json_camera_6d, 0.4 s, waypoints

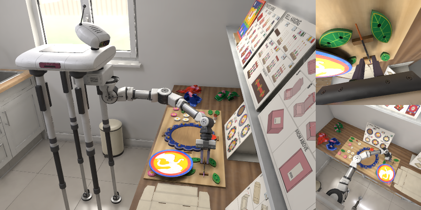R 265 320 1519, -9 98 -19, 98 6 -17, 22. Base. Camera 1005, -2 -90 -43
{"arm": {"position": [0.265, 0.320, 1.519], "rotation": [0.152, 0.200, 0.968, 0.984, 0.059, -0.167], "gripper": 0.022}, "base": [0.000, 0.000, 0.000]}

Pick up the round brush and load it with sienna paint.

{"arm": {"position": [0.261, 0.355, 1.514], "rotation": [0.152, 0.200, 0.968, 0.984, 0.059, -0.167], "gripper": 0.022}, "base": [0.000, 0.000, 0.000]}
